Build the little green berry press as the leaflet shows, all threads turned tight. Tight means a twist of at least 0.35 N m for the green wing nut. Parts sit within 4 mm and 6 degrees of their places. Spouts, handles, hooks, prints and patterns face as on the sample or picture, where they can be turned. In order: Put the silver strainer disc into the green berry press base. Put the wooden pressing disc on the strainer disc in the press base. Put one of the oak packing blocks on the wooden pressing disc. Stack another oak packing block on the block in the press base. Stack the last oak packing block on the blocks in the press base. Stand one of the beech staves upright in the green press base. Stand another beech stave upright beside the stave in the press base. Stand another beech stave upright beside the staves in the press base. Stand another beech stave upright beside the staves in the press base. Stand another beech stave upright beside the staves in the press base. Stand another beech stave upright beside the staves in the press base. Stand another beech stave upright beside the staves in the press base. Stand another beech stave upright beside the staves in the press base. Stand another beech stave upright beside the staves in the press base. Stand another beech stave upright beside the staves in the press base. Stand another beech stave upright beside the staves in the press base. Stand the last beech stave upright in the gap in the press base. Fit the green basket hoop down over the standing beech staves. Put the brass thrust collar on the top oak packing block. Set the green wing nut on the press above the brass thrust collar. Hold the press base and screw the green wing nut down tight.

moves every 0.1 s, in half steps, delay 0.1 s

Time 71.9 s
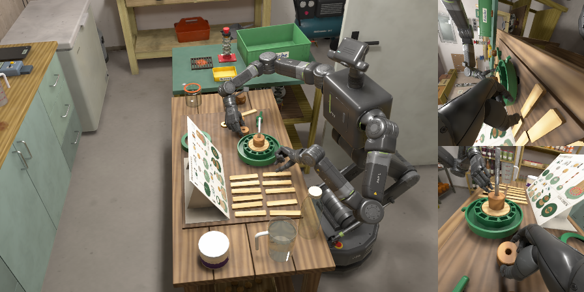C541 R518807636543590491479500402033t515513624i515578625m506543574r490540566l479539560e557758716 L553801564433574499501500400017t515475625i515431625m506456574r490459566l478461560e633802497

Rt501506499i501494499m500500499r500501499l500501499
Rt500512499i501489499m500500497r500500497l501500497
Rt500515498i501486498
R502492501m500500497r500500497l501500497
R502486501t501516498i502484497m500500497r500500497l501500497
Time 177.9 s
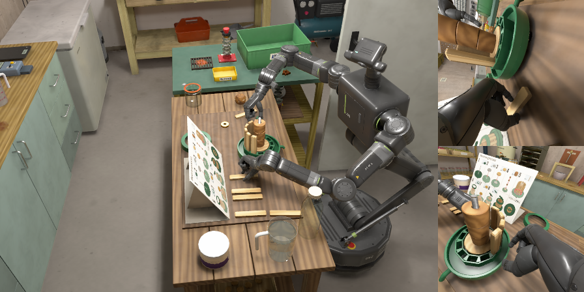C541 R533787628515591461407499463017t515525625i516570626m506543574r490540566l479539560e585753726 L516812562447585496508500400017t515475625i516431626m506456574r490460566l479461559e610790516

Li499500500
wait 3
Lt500495500i500506500
hold
Lt500495500i501507500
Lt500495500i501508500
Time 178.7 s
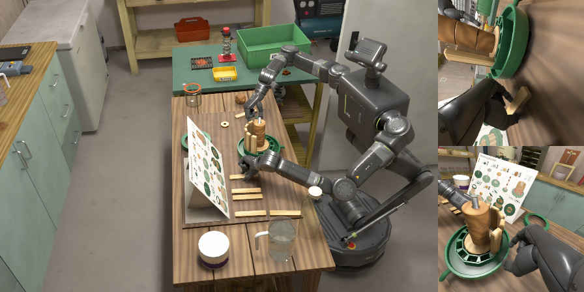C541 R533787628515591461407499463017t515525625i516570626m506543574r490540566l479539560e585753725 L516813562447585496508500400013t515473625i515433626m506456574r490460566l479461559e610790516

Lt500498500i501508500
Lt500495499i501508498
L501502496500500500500t501489497i502512496m500500497r500500498l500500498
Lt502484495i503516494r500500497
L503498497m500500497l501500497
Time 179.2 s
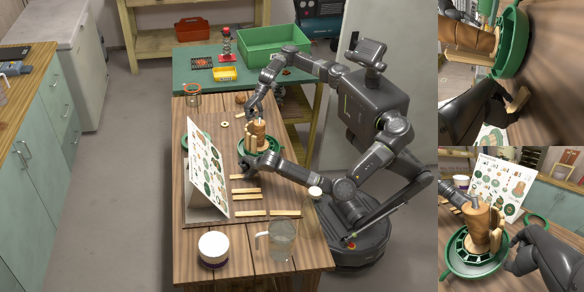C541 R533787628515591461407499463017t515525625i516570626m506543574r490540566l479539560e585753725 L516812563447585496508500400009t515471625i515436626m506456574r490460565l479461559e610790517

L503490497t502484495i503518494m500500497r500500497
L503478499499498497500m500500497r500500497l501500498
L503464503500494494500t501489497i502513496m500500497l500500498
L508456507502488488500t500492498i501509497m500500497r500500497l500500498
L511456510504482482500m500500497l500500498
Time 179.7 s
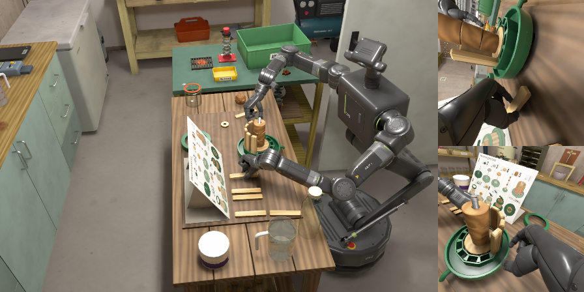C541 R533787628515591461407499463017t515525625i516570626m506543574r490540566l479539560e585753725 L516809562449586495510500400009t515470624i515437626m506456569r490460561l479461555e609788516

L511458510504478476500i501509498m500500497r500499498l500499498
L512462513506474472500
L513462511508472471500
L513464511510472472500
L513462511512472472500
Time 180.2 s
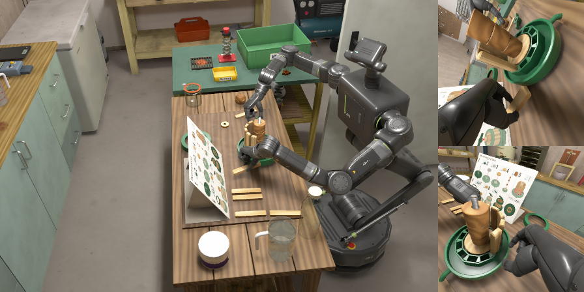C541 R533787628515591461407499463017t515525625i516570626m506543574r490540566l479539560e585753726 L519800565469595491529500404009t515470624i515436626m507456565r490459558l479460553e604782518

L513464511512472472500
L514464509514472473500
L514464509514472473500
L514466507516472474500
L514464507517472476500
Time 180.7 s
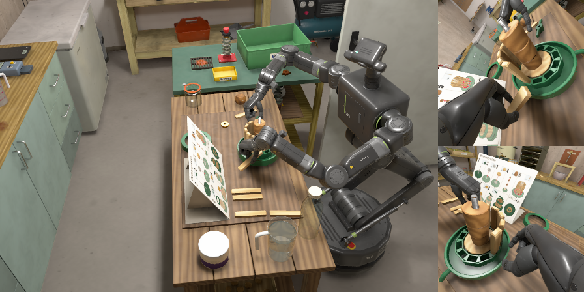C541 R533787628515591461407499463017t515525625i516570626m506543574r490540566l479539560e585753726 L523792568494600497551500414009t515470624i515437626m507456565r490459558l479460553e601776521

L514466507519472477500
L516466508519472477500
L516468508521474478500
L516468508522474480500
L515474505522472480500e505504491
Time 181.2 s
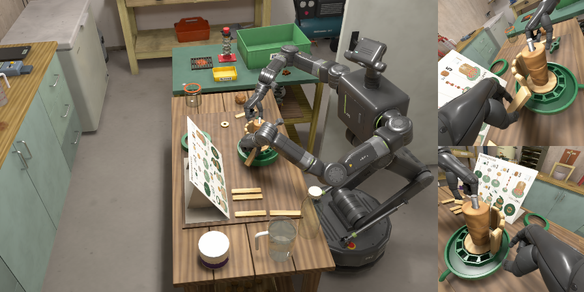C541 R533787628515591461407499463017t515525625i516570626m506543574r490540566l479539560e585753726 L527784571514598514570500429009t515470624i515436626m507456565r490459558l479460553e599774522

L517478506524472481500
L518482504525472483500
L518488504525472483500
L518492504524472485500
L519498507526474486500
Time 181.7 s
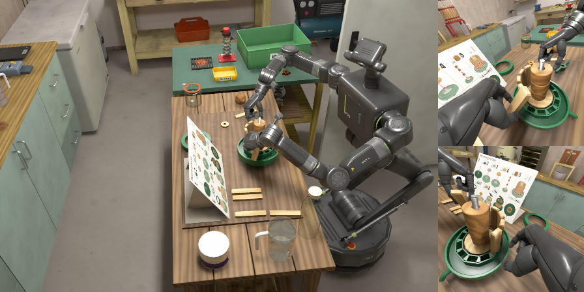C541 R533787628515591461407499463017t515525625i516570626m506543574r490540566l479539560e585753726 L531779573523590537585500448009t515470624i515436626m507456565r490459558l479460553e602777520

L521500507527472489500
L521502505529472489500
L521502505529472489500
L521502505529474491500
L521502505528474493500
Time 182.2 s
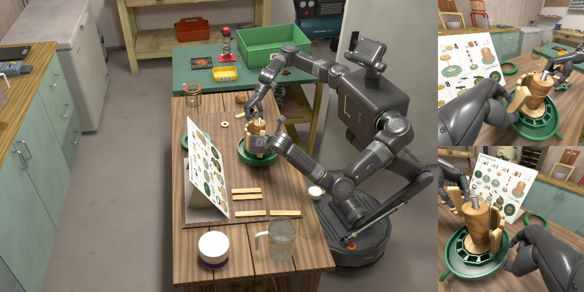C541 R533787628515591461407499463017t515525625i516570626m506543574r490540566l479539560e585753726 L535779576519576562595500470009t515470624i515436626m507456565r490459558l479460553e609789518

L521502505529472496500
L523504508531472496500
L523504508531472496500
L520506509530474498500
L514508509525476501500
